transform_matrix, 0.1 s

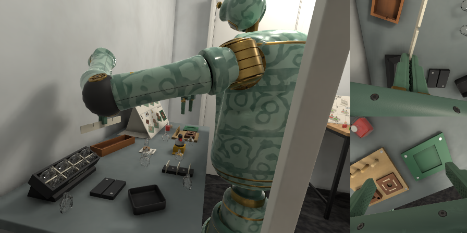R 428 -376 130, 0 0 -100, 0 -100 0, 110. L 515 224 161, -2 1 -100, -100 -6 2, 2. Base. Camera -6 732 343, 41 -89 -21, -90 -43 8
right matrix: 1.000 0.001 -0.001 0.428 0.001 -1.000 -0.002 -0.376 -0.001 0.002 -1.000 0.130; gripper: 0.110
left matrix: 0.064 -0.998 -0.020 0.515 -0.998 -0.064 0.007 0.224 -0.008 0.020 -1.000 0.161; gripper: 0.002
base: 0.000 0.000 0.000

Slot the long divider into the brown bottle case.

right matrix: 1.000 0.001 0.000 0.428 0.001 -1.000 -0.001 -0.376 0.000 0.001 -1.000 0.130
left matrix: 0.003 -1.000 0.003 0.561 -1.000 -0.003 0.000 0.185 0.000 -0.003 -1.000 0.135; gripper: 0.000
